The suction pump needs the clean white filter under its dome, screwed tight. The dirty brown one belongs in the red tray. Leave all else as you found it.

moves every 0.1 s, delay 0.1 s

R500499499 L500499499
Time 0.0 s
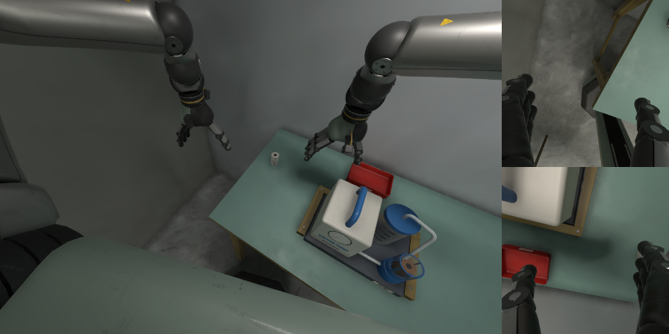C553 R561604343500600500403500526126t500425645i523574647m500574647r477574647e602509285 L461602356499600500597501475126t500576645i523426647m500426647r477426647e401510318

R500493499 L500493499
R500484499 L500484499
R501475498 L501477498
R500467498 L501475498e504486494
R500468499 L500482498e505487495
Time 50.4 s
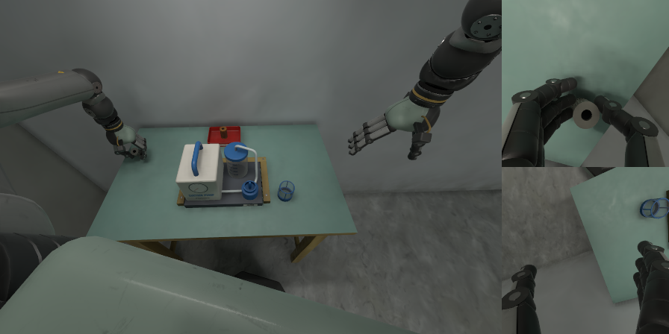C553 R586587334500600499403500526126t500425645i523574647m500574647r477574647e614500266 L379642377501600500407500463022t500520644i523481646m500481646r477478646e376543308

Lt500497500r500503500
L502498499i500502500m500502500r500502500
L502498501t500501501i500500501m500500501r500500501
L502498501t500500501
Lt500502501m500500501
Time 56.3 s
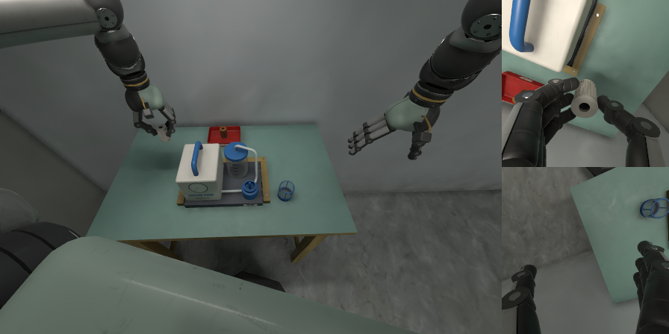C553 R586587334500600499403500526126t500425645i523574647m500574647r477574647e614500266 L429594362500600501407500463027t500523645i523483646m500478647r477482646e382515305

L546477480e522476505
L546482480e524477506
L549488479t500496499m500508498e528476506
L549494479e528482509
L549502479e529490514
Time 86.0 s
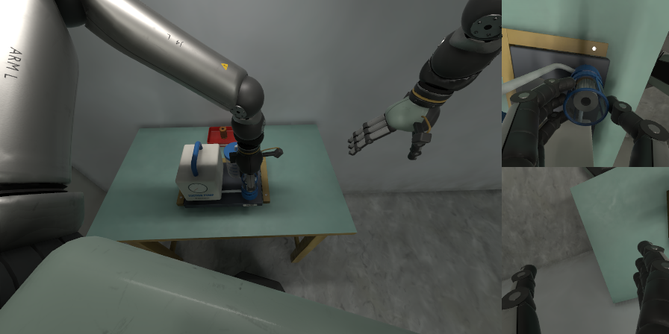C553 R586587333500600499403500526126t500425645i523574647m500574647r477574647e614500266 L497624335500600500509500400047t500534644i523478646m500468646r477478646e437506327

Lt500482496i500511497m500511498r500509498
L500499498500498500500t500494499i500504499m500504499r500503499
L500499498500496500500t500501500i500499500m500499500r500499500
L500499498499496500500
L500499498499496500500t500501500i500499500m500499500
L500499498500492500500t500501500r500500499
L500499499500474500500t500503500i500497500m500498500r500498500e498504502
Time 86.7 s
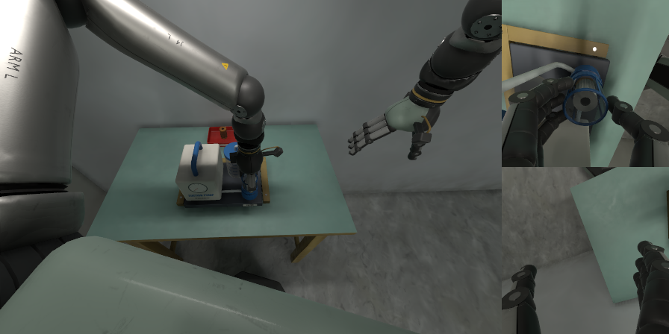C553 R586587333500600499403500526126t500425645i523574647m500574647r477574647e614500266 L497624335499600500514500401051t500535645i523476647m500466647r477475647e437506328

L499499499500455500500t500507500i500491500m500494500r500492500
L499500499500445500500t500506500i500486499m500493500r500488500
L499500499500444500500t500504500m500496500r500487499e494510505
L499499499500445500500t500501500i500494500m500499500r500494500
L499499499500445500500t500499500m500502500
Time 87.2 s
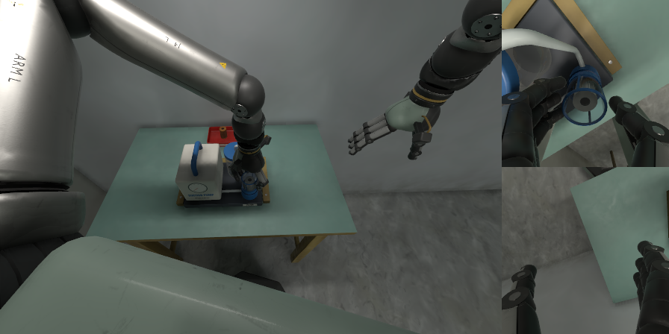C553 R586587334500600499403500526126t500425645i523574647m500574647r477574647e614500266 L497624335500600500580500440063t500541645i523465646m500460647r477464647e435510329

L499500499500444500500t500498500m500503500e495510505
L499500500500445500500r500501500
L500499499499445500500t500498500
L499499499499444500500e496510503
L499499499500445500500
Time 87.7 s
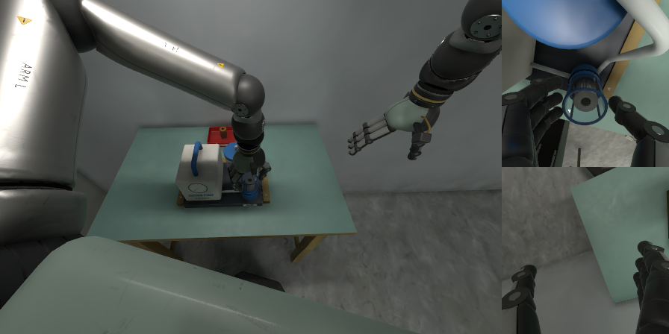C553 R586587334500600499403500526126t500425645i523574647m500574647r477574647e614500266 L497624334500600500592500538059t500540645i523463647m500463647r477463647e432516332

L500499499500444500500
L500500499500445500500e498510504
L499500500500445500500
L499500499499445500500e498509503
L500499499499445500500
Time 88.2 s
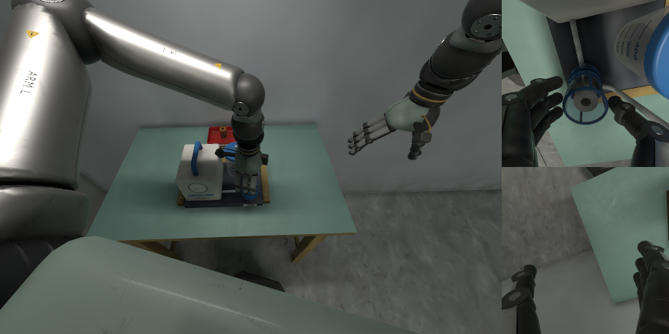C553 R586587334500600500403500526126t500425645i523574647m500574647r477574647e614500266 L497624335500600500513500599058t500539645i523463647m500463647r477463646e430520333

L499499499500445500500
L500499499500445500500e499507502
L499499499499445500500e500504501
L500499499499445500500e503496499
L499500499500445500500
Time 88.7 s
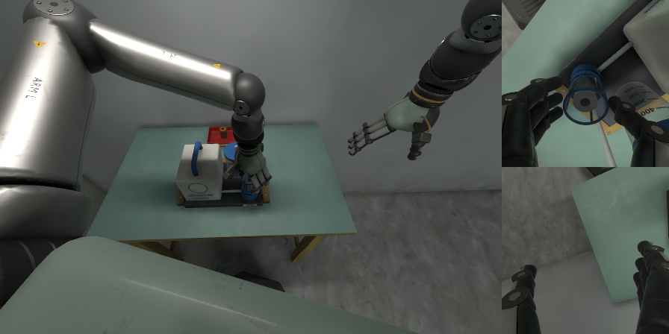C553 R586587333500600499403500526126t500425645i523574647m500574647r477574647e614500266 L497624334500600500422500562058t500539645i523463647m500463647r477463646e428524334

L500499499500444500500e501504501
L499499499499445500500e500503501
L499499499499445500500e503496499
L499500499500444500500
L500499499500448500500e501503501
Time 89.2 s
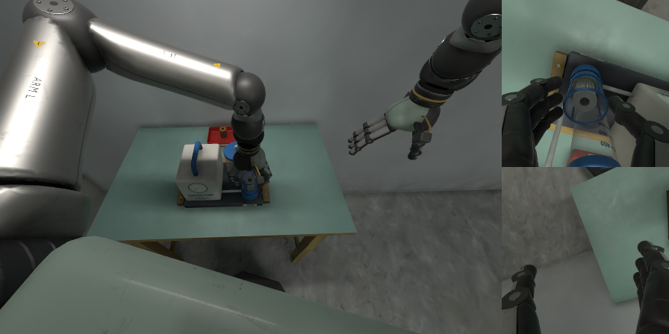C553 R586587334500600499403500526126t500425645i523574647m500574647r477574647e614500266 L497624334500600500407500464058t500539645i523463647m500463647r477463646e429523334

L500499499500468500500
L499499500500489500500
L499500499
hold
hold
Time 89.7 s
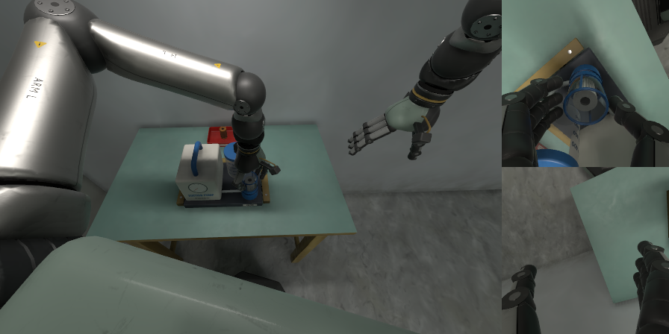C553 R586587333500600499403500526126t500425645i523574647m500574647r477574647e614500266 L497624334500600500435500424058t500539645i523463647m500463647r477463646e429524334

hold
Lt500497500i500504500m500503500r500503500
L500499499500501500500t500495500i500505500m500505500r500505500
L500499499500502500500i500505500m500505500
Lt500495500i500505500m500505500r500505500
L499499499500502500500t500500501i500505500m500501500r500505500
Lt500501500i500505500r500505500
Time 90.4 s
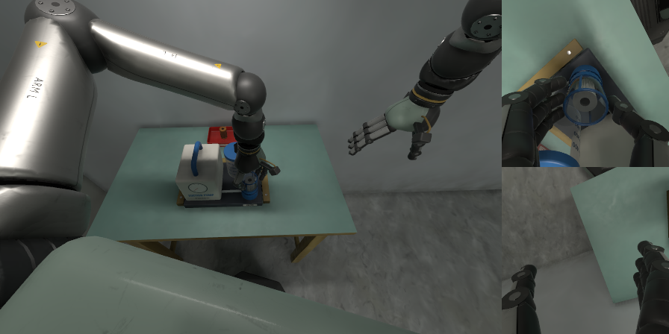C553 R586587333500600499403500526126t500425645i523574647m500574647r477574647e614500266 L497624334500600500434500425051t500536645i523468647m500466647r477467647e429524334

L499500499500501500500i500505500r500505500
L499500499500502500500i500506500r500505500
Li500506500r500505500
L500499499500502500500i500506500r500505500
Li500501500r500505500
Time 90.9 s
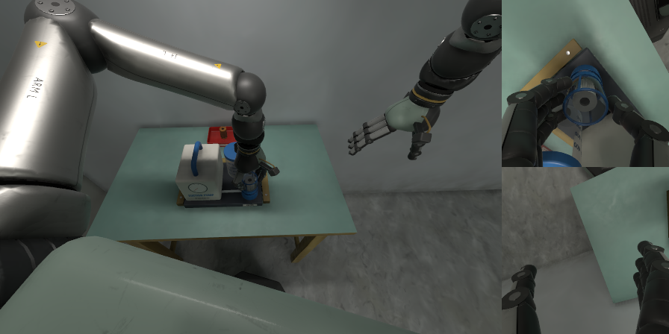C553 R586587333500600499403500526126t500425645i523574647m500574647r477574647e614500266 L497624334500600500432499427053t500537645i523475647m500466647r477474647e429524334

L499499499500505500500t500491498i500504498m500505499r500503499
L499499499501523499500t500482496i500508497m500509498r500507498
L499500499501542499500t500474493i500513496m500513497r500511496
L499499499500551500500e504492498
L500499499500552500500i500514496m500514497r500512496
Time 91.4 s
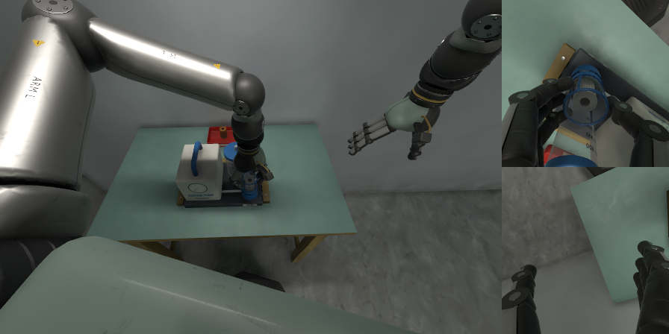C553 R586587333500600499403500526126t500425645i523574647m500574647r477574647e614500266 L497624334500600500411500454049t500534644i523477646m500467646r477476646e429523334

L500499499501553500500
L500499499501553500500e504491498
L500499499501553500500
L500499499500553500500
L500499499500552500500e504491497
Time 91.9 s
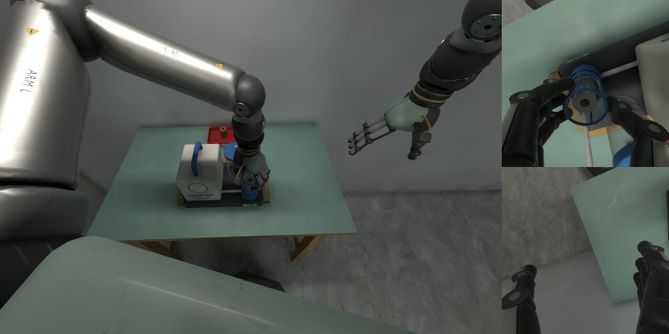C553 R586587334500600499403500526126t500425645i523574647m500574647r477574647e614500266 L497624334500600500413500549048t500534644i523478646m500468646r477477646e431519333

L500499499500553499500
L500499499501553499500
L500499499501552500500e506491497
L500499499501553500500
L500499499500553500500e506490497
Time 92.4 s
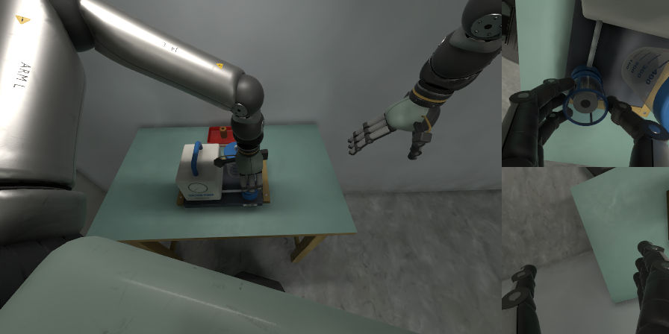C553 R586587333500600499403500526126t500425645i523574647m500574647r477574647e614500266 L497624334500600500493500600048t500534644i523478646m500468646r477477646e433514331

L501499499500553500500
L501499499501553500500
L500499499501553499500
L500499499500550499500e499501500
L500499499500539500500
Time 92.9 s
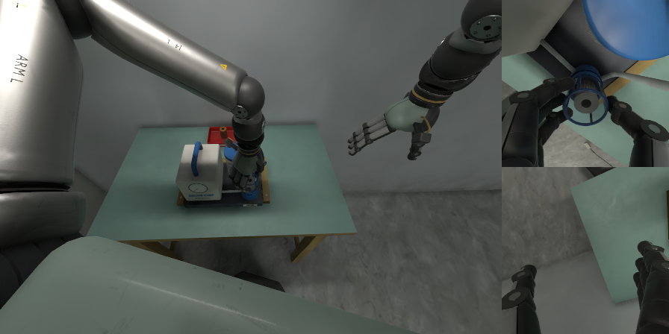C553 R586587333500600499403500526126t500425645i523574647m500574647r477574647e614500266 L497625335500600500580500560048t500534644i523478646m500468646r477477646e435509329

L500499498500526500500
L500499498501520499500
L500499498500518499500
L500499498500518500500
L500499498500518500500
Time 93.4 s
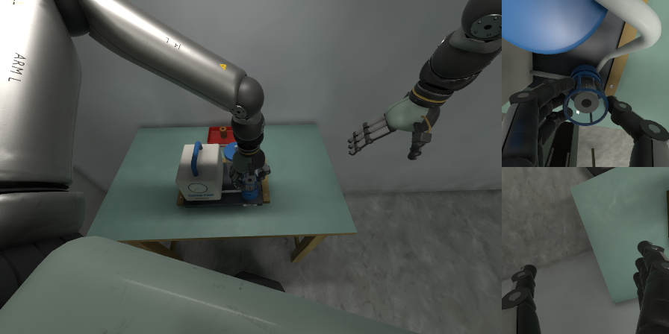C553 R586587333500600499403500526126t500425645i523574647m500574647r477574647e614500266 L497624335500600500599500512048t500534644i523478646m500468646r477477646e435509329

L500499498500518499500e498504502
L500499498500519499500e495509504
L500499498500519499500
L500499498500519500500
L500499498500519500500
